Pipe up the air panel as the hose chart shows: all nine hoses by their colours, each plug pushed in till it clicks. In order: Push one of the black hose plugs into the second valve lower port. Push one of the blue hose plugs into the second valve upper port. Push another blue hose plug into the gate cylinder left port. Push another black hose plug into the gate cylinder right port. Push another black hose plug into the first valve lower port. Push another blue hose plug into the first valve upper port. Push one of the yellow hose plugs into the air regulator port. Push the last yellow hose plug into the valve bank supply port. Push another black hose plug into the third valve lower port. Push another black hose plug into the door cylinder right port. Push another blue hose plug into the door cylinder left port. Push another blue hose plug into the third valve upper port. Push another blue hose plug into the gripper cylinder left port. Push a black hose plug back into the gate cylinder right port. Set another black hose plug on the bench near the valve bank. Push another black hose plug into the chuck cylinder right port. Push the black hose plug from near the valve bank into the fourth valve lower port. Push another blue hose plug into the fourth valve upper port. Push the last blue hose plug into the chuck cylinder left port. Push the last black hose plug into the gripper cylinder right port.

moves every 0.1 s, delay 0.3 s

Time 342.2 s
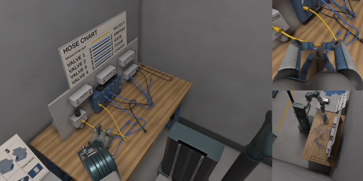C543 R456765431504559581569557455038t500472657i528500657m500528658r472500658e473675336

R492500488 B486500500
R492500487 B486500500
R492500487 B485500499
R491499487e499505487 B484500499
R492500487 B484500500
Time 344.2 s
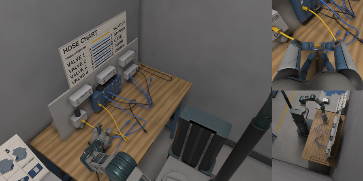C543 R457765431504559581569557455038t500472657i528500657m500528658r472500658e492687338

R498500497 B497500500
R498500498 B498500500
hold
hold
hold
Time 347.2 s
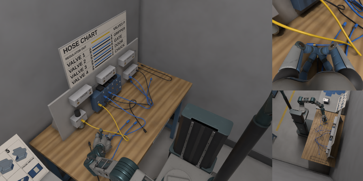C543 R456780433503559580570556456007t500488650i505500647m500515653r483500654e493703341

R499496500
R499487498m500472482
R500479495t500512493i484500489m500472481r530500480
R501477493
R501480493
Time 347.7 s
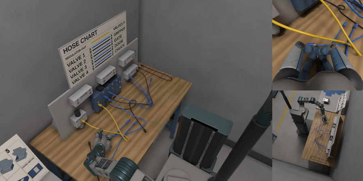C543 R456778433502559581570557456008t500488651i505500649m500515654r483500654e494701341

R500488496
hold
hold
hold
R500500499
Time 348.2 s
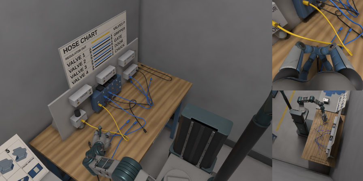C543 R456770431502559581570557456008t500488651i505500649m500515654r483500654e496696338

hold
hold
hold
hold
hold
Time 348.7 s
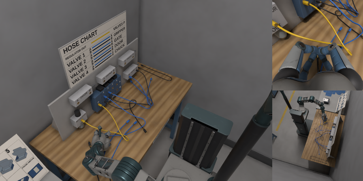C543 R456770430502559581570557456008t500488651i505500649m500515654r483500654e496696338

hold
hold
hold
hold
hold
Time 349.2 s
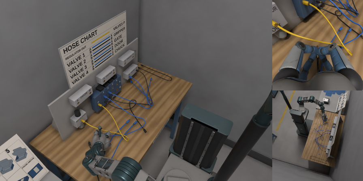C543 R456770430502559581570557456008t500488651i505500649m500515654r483500654e496696338

hold
hold
R501494495500499500500
R503487489500498500500
R508477482499497501500
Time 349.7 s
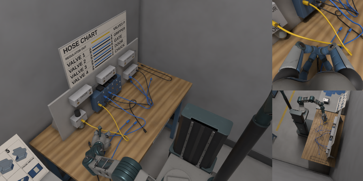C543 R456770430502559581570557456008t500488651i505500649m500515654r483500654e496696338

R514470479498496500500
R521466486498495500500
R528465498498493500500
R533466510498491499500e540460501
R536468519498491499500e536459502
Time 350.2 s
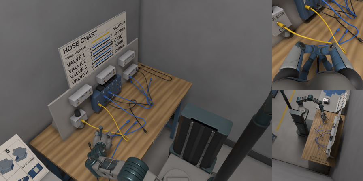C543 R460759423497560580572557460008t500488651i505500649m500515654r483500654e508683333

R534476528498491499500e528467506
R532483537498490500500e519477512
R530489543498490500500e511485516
R528492546498490500500e503490521
R527493547498490500500e497494527
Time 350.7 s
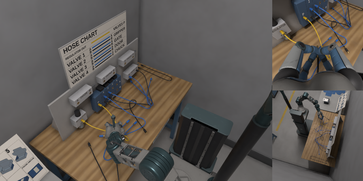C543 R477743431485562577578555471008t500488651i505500649m500515654r484500654e525665335

R526494549499489500500e496499534
R523497550499489500500e497506541
R521501551499488501500e498511549
R519504552499487501500e498513556
R518506553499487500500e500514562
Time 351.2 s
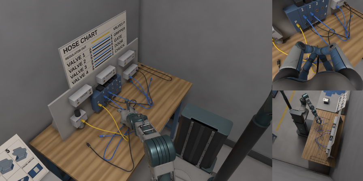C543 R493739458471565571583553485008t500488651i505500649m500515654r485500654e525664350

R515508552499487500500e504517565
R511510552499487500500e509525566
R502514550500486500500e510530564
R491519547500484500500e509535565
R481523545499484500500
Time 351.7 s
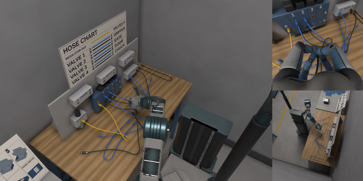C543 R501743485456566561585553504008t500488651i504500649m500515654r485500654e526672382

R475524541499485499500
R466521532499488499500
R460519524499491499500
R459516519500494499500
R463514516500496500500i484500488m500471480r529500480
